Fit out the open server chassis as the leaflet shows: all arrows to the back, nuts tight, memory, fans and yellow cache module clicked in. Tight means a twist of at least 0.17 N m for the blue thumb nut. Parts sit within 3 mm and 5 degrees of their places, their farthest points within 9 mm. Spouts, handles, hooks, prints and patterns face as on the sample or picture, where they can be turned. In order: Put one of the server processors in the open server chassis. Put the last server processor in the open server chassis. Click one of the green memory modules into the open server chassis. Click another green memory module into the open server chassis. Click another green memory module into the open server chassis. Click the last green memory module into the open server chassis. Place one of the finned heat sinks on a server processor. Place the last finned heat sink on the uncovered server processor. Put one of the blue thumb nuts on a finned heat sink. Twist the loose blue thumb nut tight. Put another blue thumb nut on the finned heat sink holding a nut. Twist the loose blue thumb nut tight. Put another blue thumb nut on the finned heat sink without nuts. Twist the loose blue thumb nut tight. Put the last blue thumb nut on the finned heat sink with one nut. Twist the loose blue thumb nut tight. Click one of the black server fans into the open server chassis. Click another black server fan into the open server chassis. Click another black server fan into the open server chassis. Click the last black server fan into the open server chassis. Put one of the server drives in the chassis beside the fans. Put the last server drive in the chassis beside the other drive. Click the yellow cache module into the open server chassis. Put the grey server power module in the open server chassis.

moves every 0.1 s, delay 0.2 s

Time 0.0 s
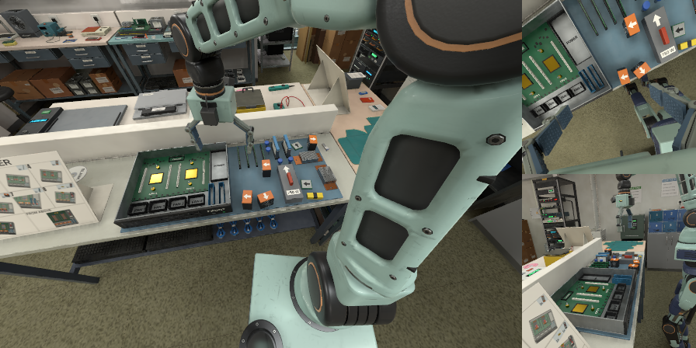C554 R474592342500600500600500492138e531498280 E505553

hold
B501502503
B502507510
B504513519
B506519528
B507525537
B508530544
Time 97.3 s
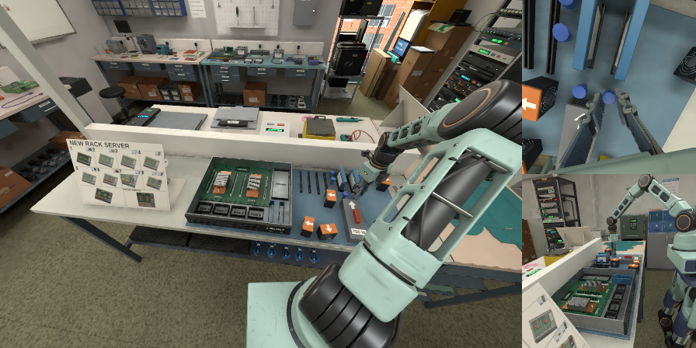C547 R613655366500600500593500538023e586531304 E499547

R486465503500495500500
R479466505500492501500
R472473507500488501500
R467479508500485500500e489489495
R462484509499483500500
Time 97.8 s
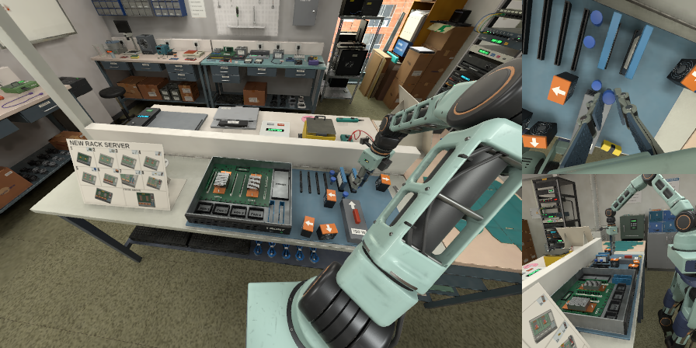C547 R606639368500600501588500547023e581522300 E499547

R460489510500482500500
R458494510500481500500
R458497510500480501500
R459499509499481501500
R459500510500481501500
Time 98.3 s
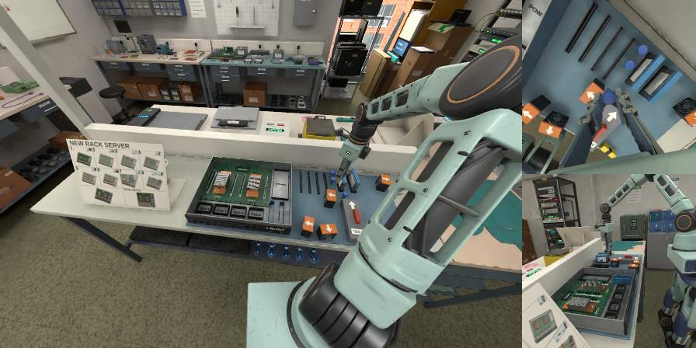C547 R584633373500600500568499574023e573518299 E499547

R458500510500481500500
R458500510500481500500
R458500510500481500500
R458500510500481501500
R458500510500481501500
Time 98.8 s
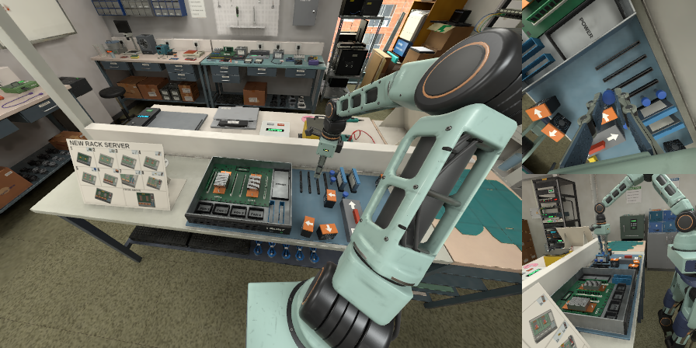C547 R562633379500600500537500593023e568518304 E499547

R459500510501481500500
R459500510501481500500
R459500510500481500500e492509515
R458500510500481501500e492511516
R458500510500481501500e489510516
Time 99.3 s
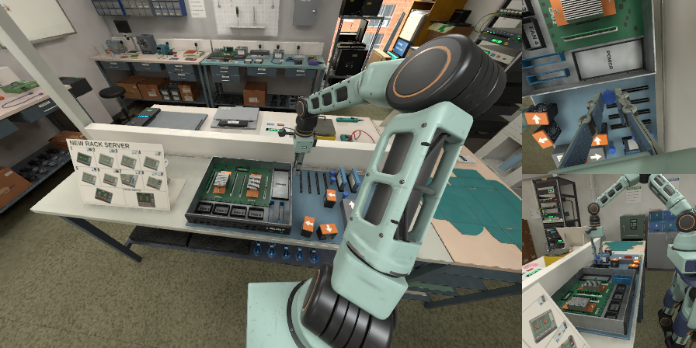C547 R539633385500600500501500600023e562520310 E499547

R458500510500481500500e487510517
R459500510501481500500
R459501510501481500500
R458500510500481500500
R458500510500481500500
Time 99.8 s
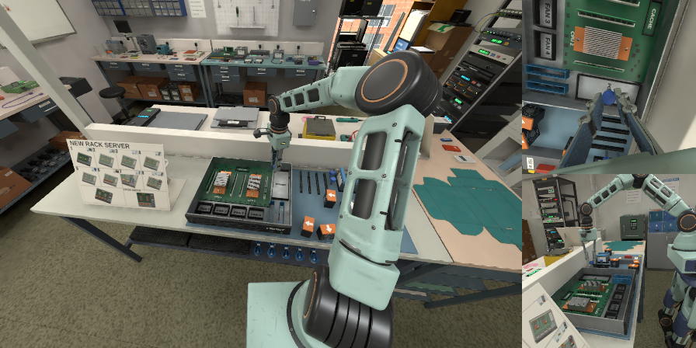C547 R517633390500600500466500594023e556526319 E499547

R458500510500481501500
R458500510501481501500
R458500510501481500500
R458501510501481500500
R458501510500481500500
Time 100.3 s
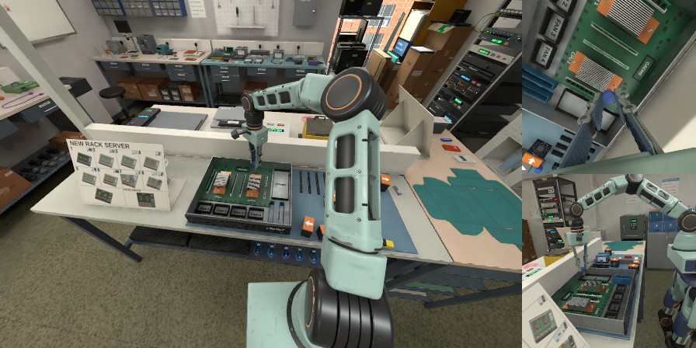C547 R494633396499600500434500575023e545534329 E499547

R459502510500481500500
R459504510501481501500
R459507510501481501500
R460510510501483500500
R464515508501487500500
